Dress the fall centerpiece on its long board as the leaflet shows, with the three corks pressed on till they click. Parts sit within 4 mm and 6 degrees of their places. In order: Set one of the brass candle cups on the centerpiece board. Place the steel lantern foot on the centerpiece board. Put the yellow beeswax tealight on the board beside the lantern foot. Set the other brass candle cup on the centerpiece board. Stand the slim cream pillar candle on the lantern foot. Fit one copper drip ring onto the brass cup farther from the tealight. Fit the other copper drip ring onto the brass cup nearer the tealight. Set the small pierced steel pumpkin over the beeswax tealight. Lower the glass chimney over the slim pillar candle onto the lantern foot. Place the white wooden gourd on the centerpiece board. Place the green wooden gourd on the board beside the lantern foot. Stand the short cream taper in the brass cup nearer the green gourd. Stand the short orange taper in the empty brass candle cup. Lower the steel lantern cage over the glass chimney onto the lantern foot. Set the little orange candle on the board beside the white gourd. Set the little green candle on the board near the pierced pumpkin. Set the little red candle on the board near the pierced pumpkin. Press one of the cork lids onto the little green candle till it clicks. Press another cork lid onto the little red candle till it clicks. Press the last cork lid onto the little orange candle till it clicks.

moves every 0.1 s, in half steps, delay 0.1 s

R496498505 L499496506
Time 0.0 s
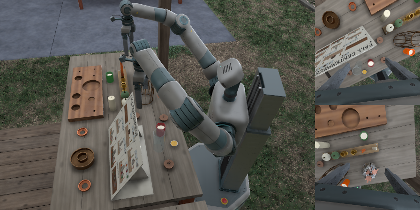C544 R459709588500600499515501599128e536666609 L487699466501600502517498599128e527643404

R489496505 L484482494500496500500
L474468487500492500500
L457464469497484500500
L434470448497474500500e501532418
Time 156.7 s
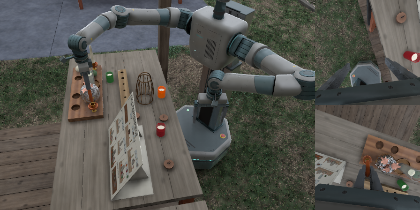C544 R410715502500600500465500594015e448645588 L568733458501600500400501499128e646639443

hold
hold
hold
R520514503
R521524502
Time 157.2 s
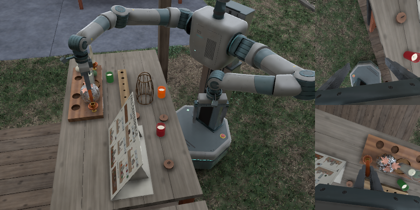C544 R411716502500600500465500594015e448645588 L568733458501600500400501499128e646639443

R521528502
R518524502
R517524503
R518528505
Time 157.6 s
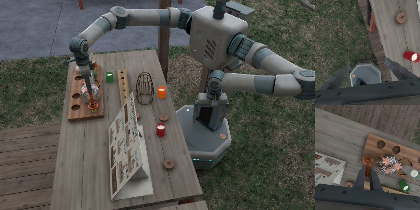C544 R411719502500600500465500594015e447646588 L568733458501600500400501499128e646639443

R519530506
R518532505
R518532505
R520530503
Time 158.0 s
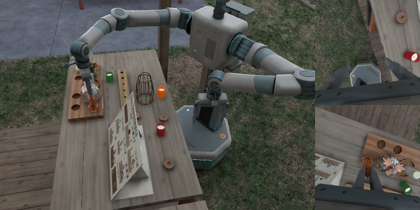C544 R411724502500600500465500594015e447648588 L568733458501600500400501499128e646639443

R521522505
hold
hold
R520506503502492499500
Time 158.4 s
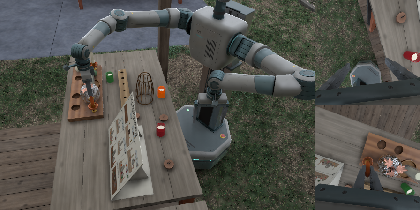C544 R411726502500600500465500594015e446650589 L568733458501600500400501499128e646639443

hold
hold
hold
R515502507500496500500
hold
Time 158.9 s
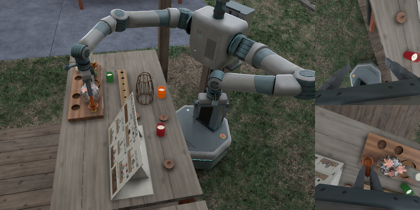C544 R411726502500600500464500593015e447650588 L568733458501600500400501499128e646639443

hold
hold
hold
R515502504502496499518
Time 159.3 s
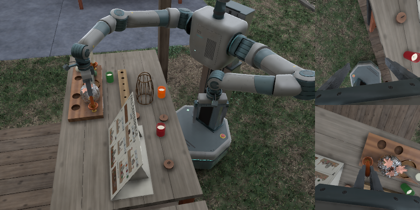C544 R411726502500600499464500593015e446650589 L568733458501600500400501499128e646639443

hold
hold
hold
R520498503502492499500
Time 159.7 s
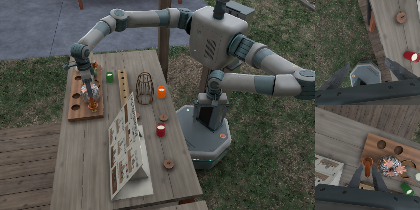C544 R410726502500600500465500594033e446650589 L568733458501600500400501499128e646639443

R521478502
R524452503
R524418503
R522392504
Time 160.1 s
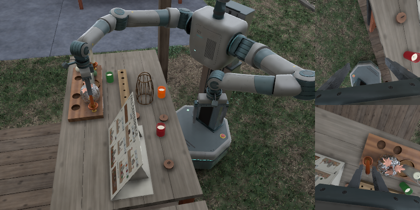C544 R411721502500600500464500593033e447648589 L568733458501600500400501499128e646639443

R526380509
R532384514503498500500
R550410526503502500500
R571440535502504499500
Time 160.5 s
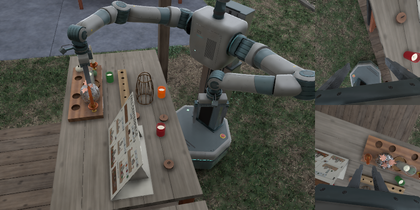C544 R413701503500600499465501594033e449639589 L568733458501600500400501499128e646639443

R593464545502504499500
R607476552500506500500e504490499
R613482557500508500503e504490499
R617488562499510498500e504492495
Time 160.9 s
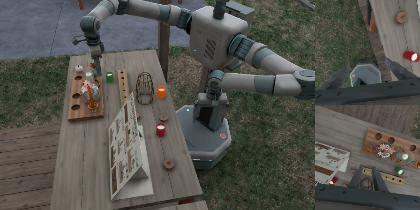C544 R429695509499600500468500595034e447632601 L568733458501600500400501499128e646639443

R620492563500510497500e505496487
R620498563500510497500e506500477
R619504561500510497504e507502468
R619508561500510497500e508502460
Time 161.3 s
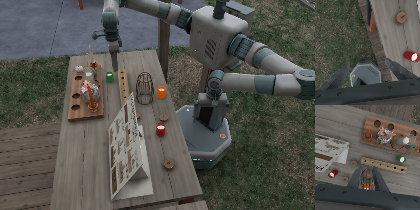C544 R449694519498600499473500596040e445626614 L568733458501600500400501499128e646639443

R617516562500510497500e508504453
R617520562500510497500e508504445
R613530560500508497500e508506435
R602538555500508497500e509510425
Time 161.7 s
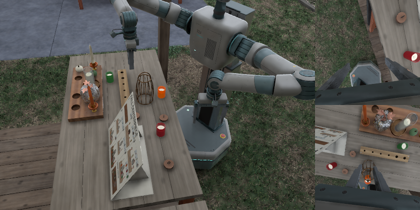C544 R470698528498600499479500598040e445624621 L568733458501600500400501499128e646639443

R584544546e506518418
R561546535502506496500e504526412
R538540522e501530411
R519530513e503530410
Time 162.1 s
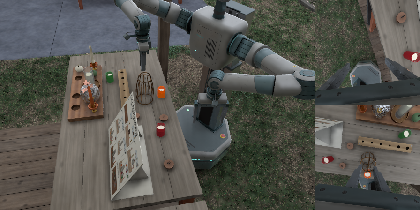C544 R484706535498600500482500598040e445623621 L568733458501600500400501499128e646639443

R506516508e504526412
R500506507499500498500e506522415
hold
hold
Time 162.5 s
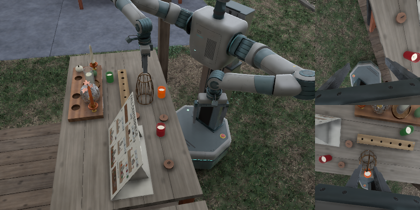C544 R485709536499600500483500598040e445625620 L568733458501600500400501499128e646639443

R498494504
hold
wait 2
R495494506
R493492507
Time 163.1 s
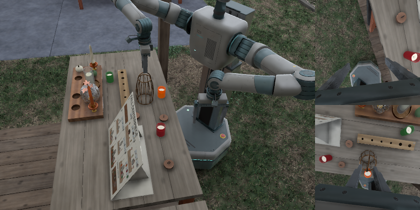C544 R485709536499600500482500598040e445625621 L568733458501600500400501499128e646639443

R489492508
R490492507
R492492506
hold
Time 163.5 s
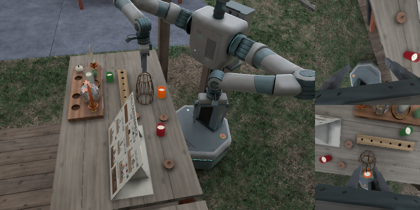C544 R484709536499600499482500598040e445626622 L568733458501600500400501499128e646639443

hold
hold
R498520504500504500500
R501542504502506499500
R501552504502506499500
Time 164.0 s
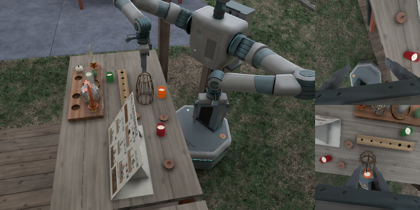C544 R484709536499600499483500599040e444626622 L568733458501600500400501499128e646639443

R501540504
R499524506
hold
R496500505
